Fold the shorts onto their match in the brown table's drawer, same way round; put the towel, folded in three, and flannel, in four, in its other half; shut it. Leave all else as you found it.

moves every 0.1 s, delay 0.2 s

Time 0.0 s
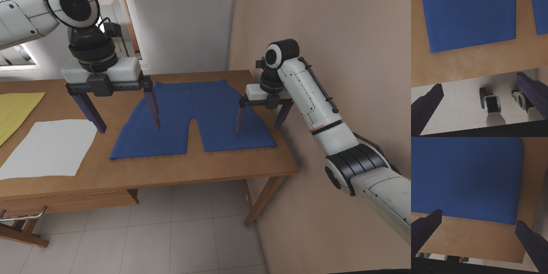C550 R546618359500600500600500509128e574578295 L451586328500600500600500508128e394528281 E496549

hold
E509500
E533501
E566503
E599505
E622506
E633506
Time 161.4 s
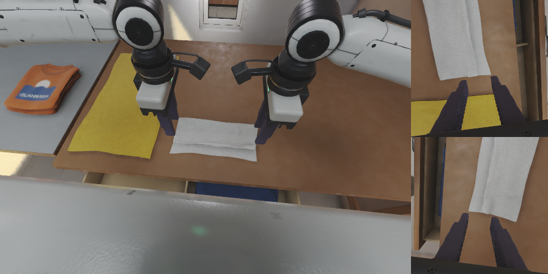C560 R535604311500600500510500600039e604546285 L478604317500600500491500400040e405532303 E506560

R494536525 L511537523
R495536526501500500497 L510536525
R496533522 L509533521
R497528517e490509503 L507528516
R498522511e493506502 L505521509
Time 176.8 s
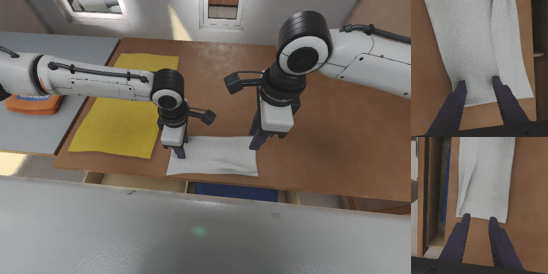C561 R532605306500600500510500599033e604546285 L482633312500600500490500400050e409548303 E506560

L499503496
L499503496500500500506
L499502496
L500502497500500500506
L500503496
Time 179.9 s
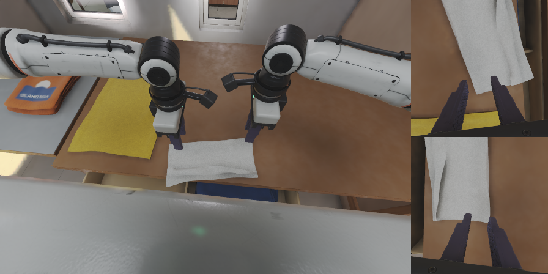C561 R532616317500600499510501599030e601551286 L481616313499600500490500400040e407540303 E506560

hold
hold
R498505503500497500500 L498505502500498500497
R495510505500493500500 L495511504500494499490
R493517507500490500500 L493518505500490499500
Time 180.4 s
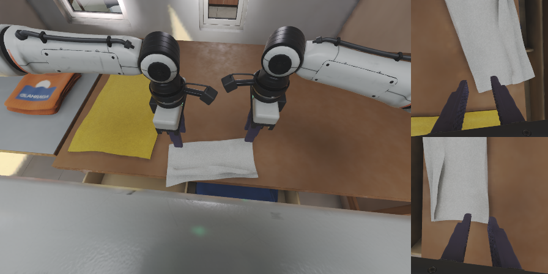C560 R532617317500600500508500600030e600551286 L481617314499600501491500400040e407540303 E506560

R493522507501488500500 L494522505500488500489
R496524504501491500500 L497523504500491500500
R499521502500496500500 L499520502500496500500e500508499
R499514501 L500515500e501504500
R500509500 L500509500
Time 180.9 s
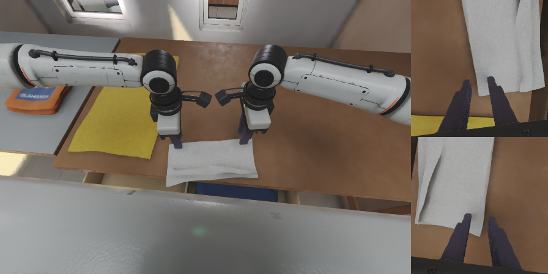C561 R529627320500600500493500600030e597555287 L478628316500600500507500400029e406546302 E506560

R500505500 L500504500
L500501500
hold
hold
R500501500 L500502500
R500503500 L500504500
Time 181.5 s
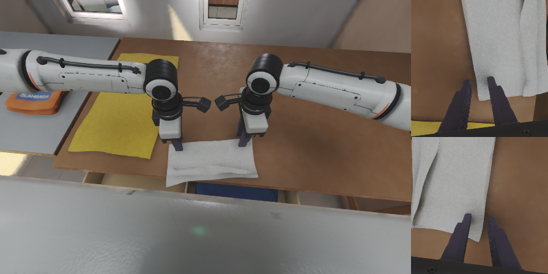C561 R529630320500600500493500600030e596557287 L478630316500600500507500400029e406546302 E506560

R500505500 L500504500
R500504500 L500504500
R500503499 L500504500
L500503500
R500501500 L500503500
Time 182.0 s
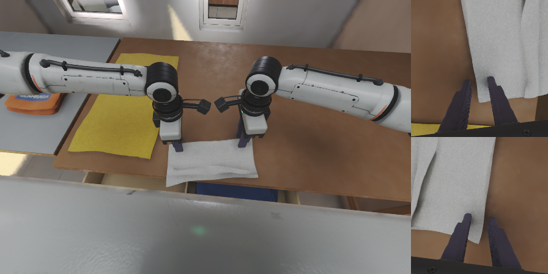C561 R529632320500600500493500600030e596558286 L478632316500600500507500400029e407548302 E506560

R500501500 L500503500
R500502500 L500503500
L500504500
R500502501
R500502501 L500503500
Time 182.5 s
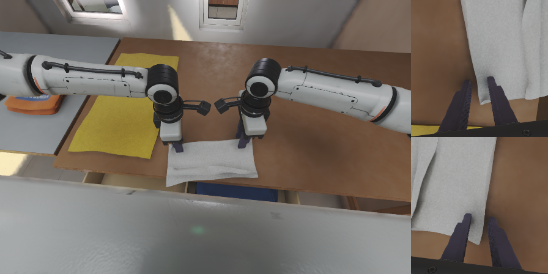C560 R529633320500600500493500600030e596558286 L478633316500600500507500400029e407548302 E506560

R500502500
hold
R501502500500499500492 L500503500500500499493
hold
L500502500
hold
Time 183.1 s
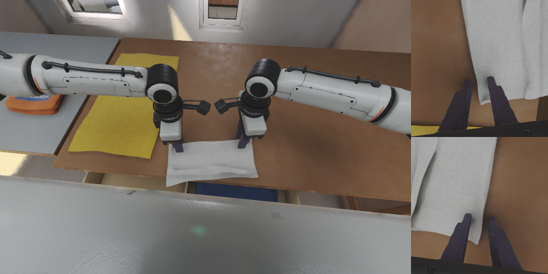C560 R529633320500600500492500600030e596558286 L478633316500600500507500400029e406548302 E506560

hold
L500503500
R500502501501501500494 L500503500500499500494
hold
R500503500500500500500
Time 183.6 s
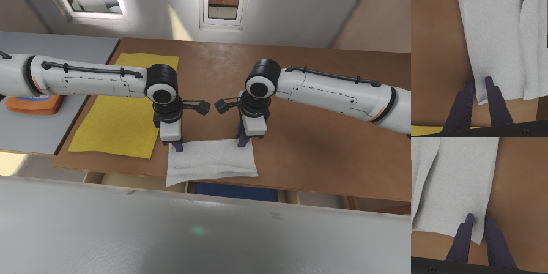C560 R529633320500600500492500600016e596558286 L479633316500600500507500400016e406548302 E506560

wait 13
R500504500 L500504501
L500503501
R500503500 L500503501500500500497
L500503501501500500492
L500503501501500500497
L500503500500500500492
L499503500500500500509
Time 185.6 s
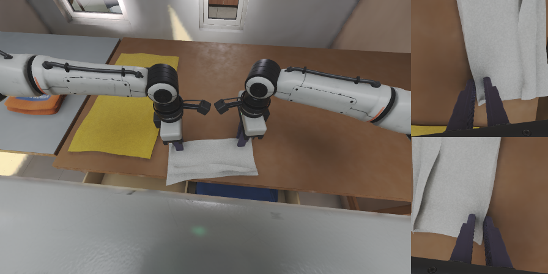C560 R529633320500600500492500600016e596558287 L479633316500600500508500400014e407548302 E506560

hold
hold
hold
L500503500
hold
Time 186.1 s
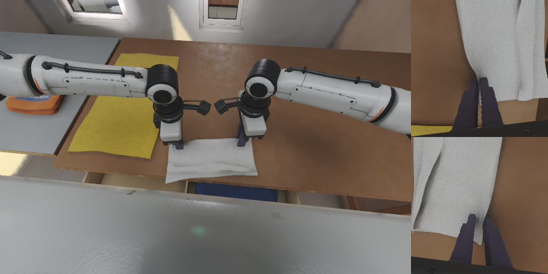C560 R529633320500600500492500600016e596558287 L479633316500600500507500400015e407548302 E506560

hold
hold
hold
hold
hold
hold
hold
R500504500
L500502500
R500503500
L500503500
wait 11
R500504500500500500494 L500502500500500500495
hold
R500503500 L500503500500500500495
L500503500500500500497
hold
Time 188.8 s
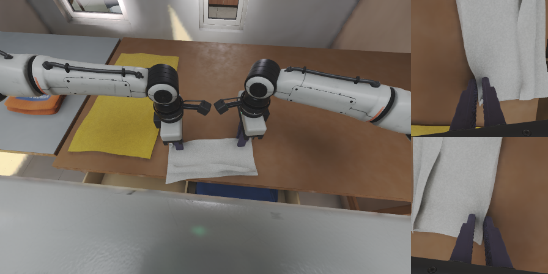C560 R529633320500600500492500600016e596558287 L479633316500600500507500400010e407548302 E506560

L499503500500500500504
R501503500500500500495 L499503500500500500495
R501503500500500500495
R501504500
hold
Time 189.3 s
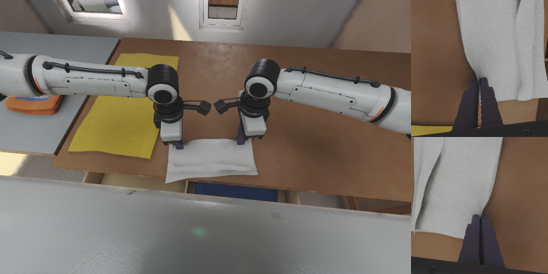C560 R529633320500600500492500600003e596558287 L479633316500600500507500400002e407548302 E506560

hold
hold
R501503500
hold
hold
R501504500
hold
hold
R501503500
hold
R501504500
hold
hold
R501503500
hold
hold
R501504500
hold
hold
R501503500
hold
R501504500
hold
hold
R501503500
hold
hold
R501504500
hold
hold
R501503500
hold
R501504500
hold
hold
R501503500
hold
hold
R501504500
hold
hold
R501503500
hold
R501504500
hold
hold
R501503500
hold
hold
R501504500
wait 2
R501501500 L500500500
R501497500 L500496500500499500500
R501491500 L500490500
R500485500 L499484500
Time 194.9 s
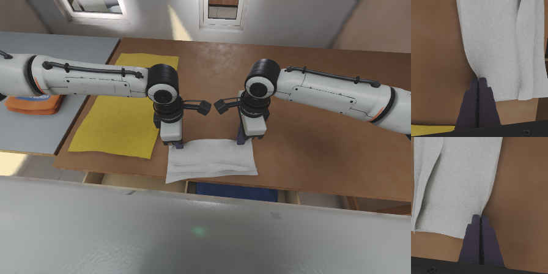C561 R529632320500600500492500600003e596558286 L479632316500600500508500400002e407548302 E506560

R500479501 L500479501
R500474503 L500474504
R501469504500501500500 L500469508499502500500
R501467504500503500500 L501467510499503500500
R502466505500504500500 L502466513500504500500
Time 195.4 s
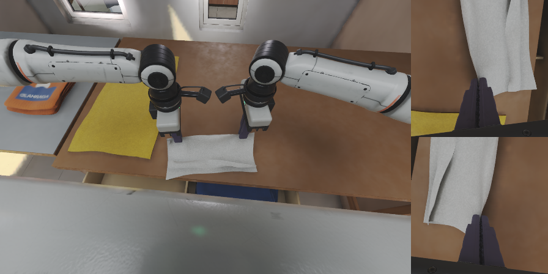C561 R530620321500600500493500600003e597553288 L479620317500600500507500400002e405542302 E506560

R504466507499505500500 L504466515500505500500
R505467509499505500500 L505468516500505500500e509482505
R506468510500505500500 L506469517500504500500
R506471510500505499500 L507471519500504500500
R506474511500504499500 L507473519500505500500
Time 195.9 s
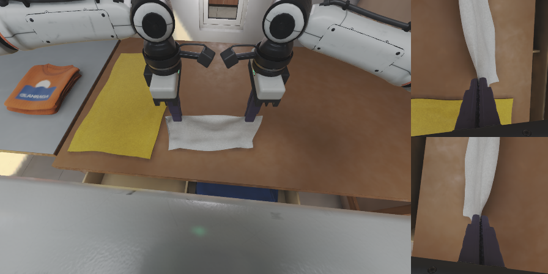C561 R532601325500600500502500600003e597544289 L481601326500600500499500400002e408533304 E506560

R505479511500504500500e499486502 L506478518501505500500
R505483509500504500500 L505483516501504500500
R504488507500503500500 L503489512
R502493505 L502494508500502500500
R501497502500501500500 L501497504
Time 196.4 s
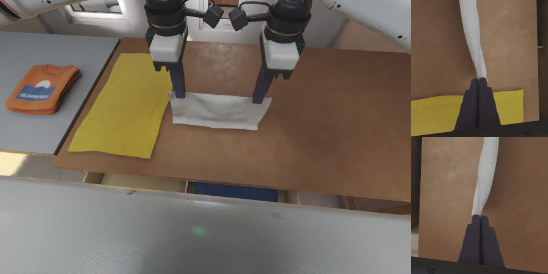C561 R534591330500600500509500600003e596538290 L483590334500600500492500400002e414528306 E506560

hold
R500500500
hold
hold
hold
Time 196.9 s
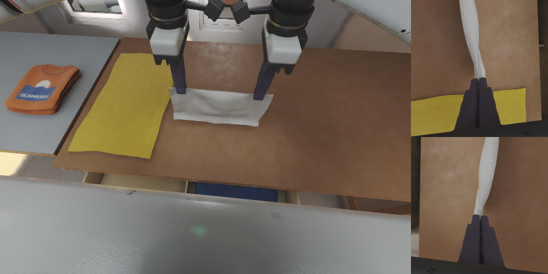C561 R535590331500600500510500600003e596538291 L484590335500600500490500400002e414528306 E506560

hold
hold
hold
hold
hold
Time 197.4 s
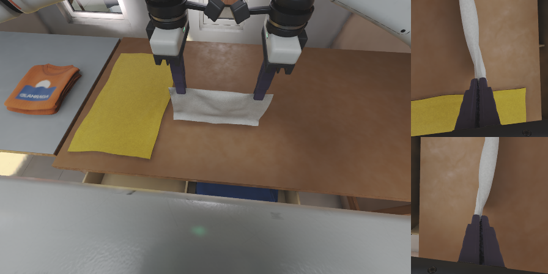C561 R535590331500600500510500600003e596538291 L484590335500600500491500400002e414528306 E506560

hold
hold
hold
hold
hold
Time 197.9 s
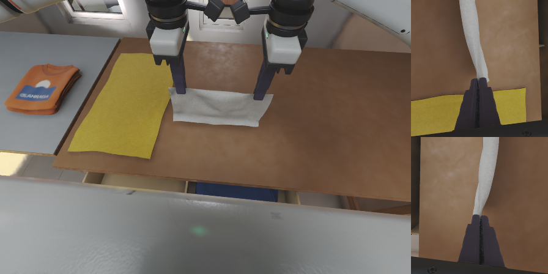C561 R535590331500600500510500600003e596538291 L484590335500600500491500400002e414528306 E506560

hold
hold
hold
hold
hold
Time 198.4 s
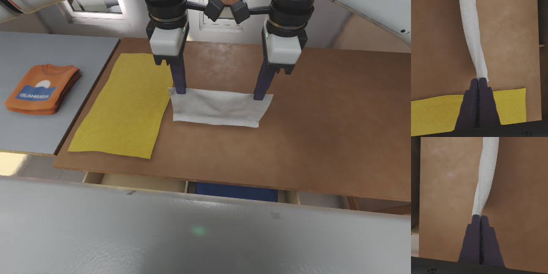C561 R535590331500600500510500600003e596538291 L484590335500600500491500400002e414528306 E506560

hold
hold
hold
R499500496 L500500496
R498500490 L500501490500500501500
R497500482 L498501482
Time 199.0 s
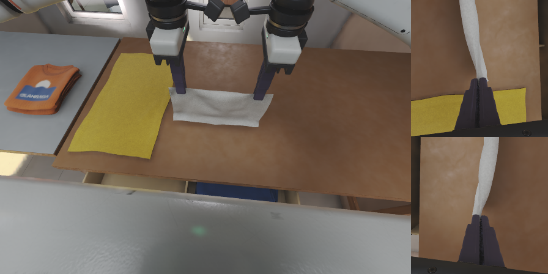C561 R534590330500600500510500600003e596538290 L484590335500600500491500400002e414528306 E506560

R497501475e511494494 L497501474
R496502467e513489493 L496502467
R496502462 L496503462e488499495
R496504460 L496504460e488499495
R496506461 L496505461e491500496
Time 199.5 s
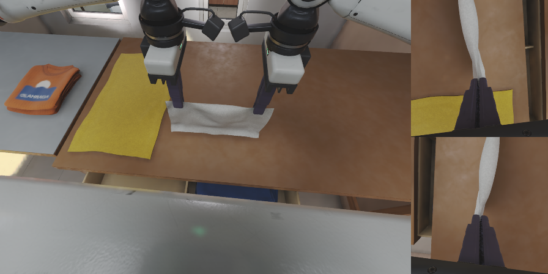C561 R533591315500600501510499600003e602535288 L482591320500600501491501400002e409528304 E506560

R496507463 L496507463
R496508467 L496508467
R497510473 L497510473
R498511478 L498511478
R498512485 L498513485499500500500
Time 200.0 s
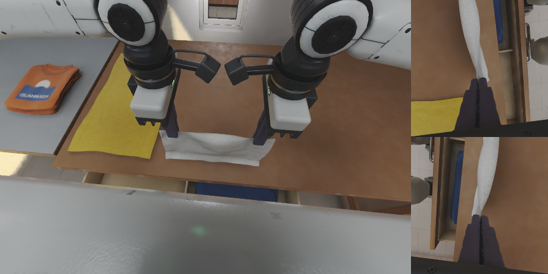C561 R531595297500600501510499600003e604538286 L480594301500600500491500400002e405529303 E506560

R499513490497499500500 L499513490498500500500
R499513496496499500500 L500513496496500500500
R500513502495500501500 L500513501495500500500
R501513507494500501500 L500513507495500501500
R502513511494500501500 L501513512494500501500
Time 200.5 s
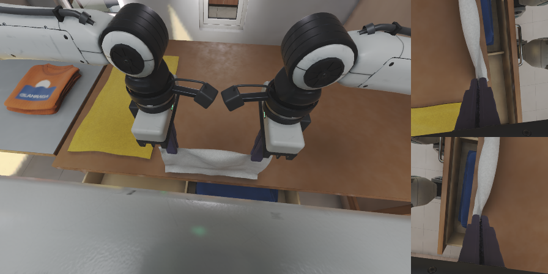C561 R530602292500600495509505599003e604542285 L480601297500600495491495401002e405534303 E506560

R502513515494500501500 L502513516493500500500
R502513519493500500500 L502513518493500500500
R502514521492500500500 L502514521493500501500
R502516522492500501500 L503516522492500501500
R503518523492500501500 L503518523492500501500e514509505
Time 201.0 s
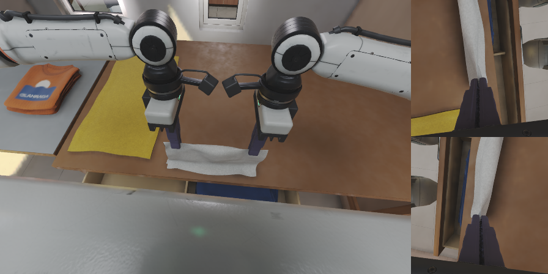C561 R531609301499598482509518598003e602547286 L481609306498598482491482402002e408539304 E506560

R502518524491500501500 L502519524492500501500e518508506
R502519524491500501500 L502519524492500500500
R503519523492500501500 L502519523492500500500
R503519522492501501500 L502519522492500501500
R503519521492501501500 L503518521492500501500
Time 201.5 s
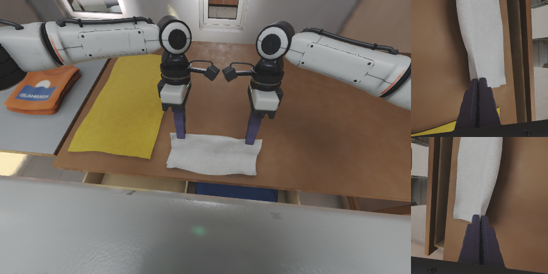C561 R533619313497593464508536593003e593552290 L482619318497594465491465407002e418545307 E506560

R502517519493500500500 L503517519492500501500
R502515517494500500500 L502515517494500501500
R501512515496500500500 L501512514495500501500
R501510512497500500500 L501510512496500501500
R501507508497500500500 L501507508497500501500
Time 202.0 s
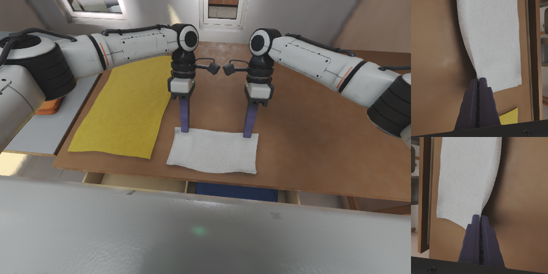C561 R534628323495587451508549587003e578556294 L483628328496587452492451413002e434551309 E506560

R501504504 L500504505
R500502502500500500500 L500502502500500500500
hold
hold
hold
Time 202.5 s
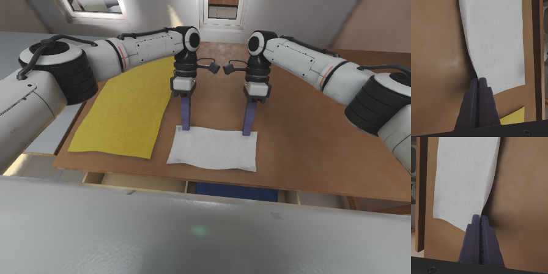C561 R534630325495586449508551585003e572556295 L483630330495586449492449414002e440553308 E506560

R501500502499500500500 L500500501498500500500
R501500503498500500514 L500500502497500500514
hold
R500499501 L500499501
R500500503503499500500 L500500503503500500500
R500501506506499499500 L500501506506500500500
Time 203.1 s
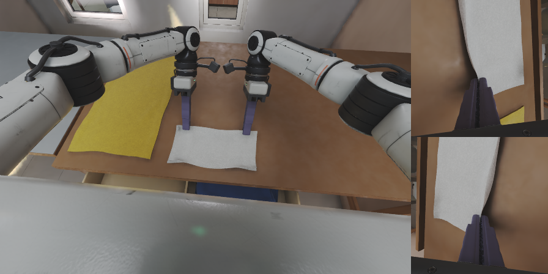C561 R534630326495585447508553584010e569556296 L483630331495585447492447416002e443553308 E506560

R501501508508500499500 L500501508508500500500
R501501509509501499500 L501501509508500499500
R501500509509500499500 L501500510509500499500
R501500510509500500500e513493500 L501499510509500499500
R501498510509500500500 L501498510509500499500
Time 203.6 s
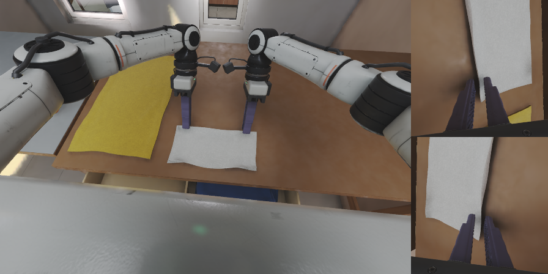C561 R534630330497591459509542591017e576555295 L484630335496590458492457410016e437551309 E506560

R501495509509500499500 L501496509509500499503e485490500
R501490507508500499500 L501491507508500499500e486486501
R501486504507500500508 L500485505507500499508e485488500
R500479501508500500500 L500479501508500499500e482487500
R499473498509500499516 L500473498509500499516e479482499
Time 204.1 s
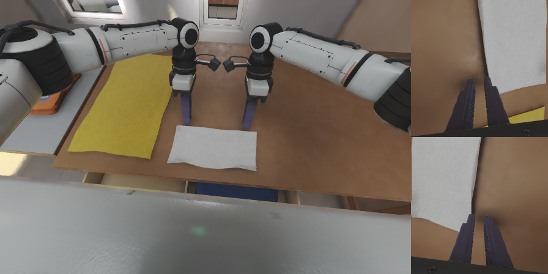C561 R535626335498597475509525596017e584551294 L484626339497597475491474404016e429546309 E506560

R499469494509500499500 L499469494509500499500
R499467492508500499507 L499467491508500499508
R499469489508500499500 L499469489508500499500
R499472487508500499506 L499471488508500499505
R499477488506500500500 L499477489507500499500
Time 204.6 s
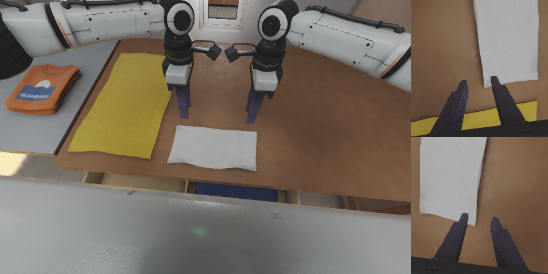C561 R534611332499600491509509599040e594543291 L484612337499600490491490401040e418536307 E506560

R499483490504500500500 L499484490504500500500
R499492495 L499492495
R500498499 L500497499500500500500
R500500500500500500500
hold
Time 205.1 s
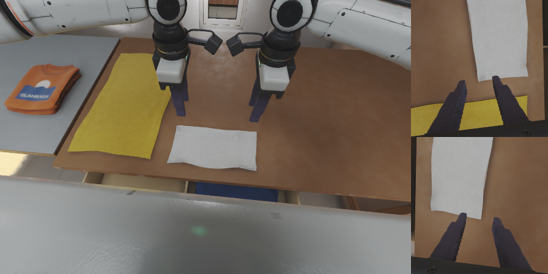C560 R534602327500600500509500600046e599539289 L483602332500600499491499400045e413532306 E506560

hold
B499500500
B491500500
B478500500
B463500500
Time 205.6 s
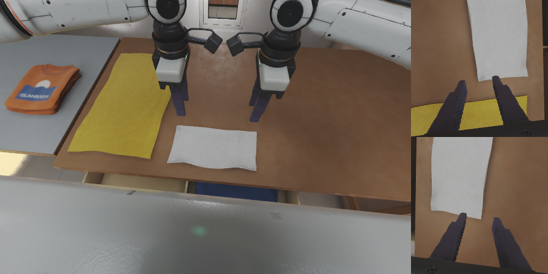C561 R534602327500600500509500600046e599539288 L483602332500600499491499400045e413532305 E506560

B451500500
B444500500
B443500499
B448500499
B458500500
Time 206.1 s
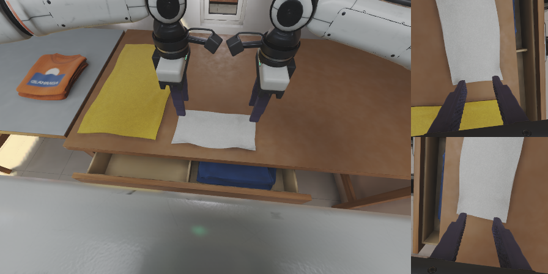C561 R534602327500600500509500600046e598539286 L483602332500600499491499400045e413532303 E506560

B471500500
B487500500
B498500503
B502500508
B501500515
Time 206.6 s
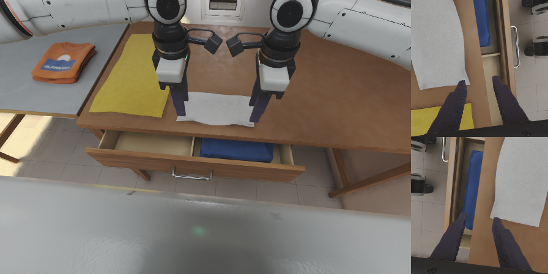C560 R534602327500600501509499600046e599539289 L483602332500600500491500400045e413532306 E506560

B500500522
R499500500 L499500499 B500500529
B500500536
B499500542
B499500548
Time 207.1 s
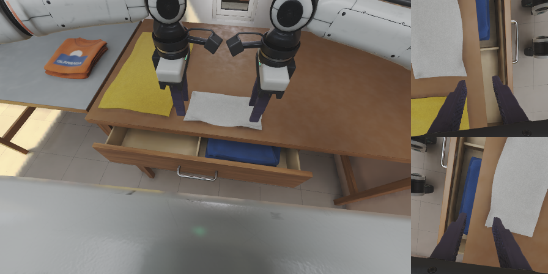C561 R534602327500600500509500600046e597539291 L483602332500600499491499400045e411532305 E506560

B500500553
R499500500 L499500500 B500500558
B500500563
B500500568
B500500572
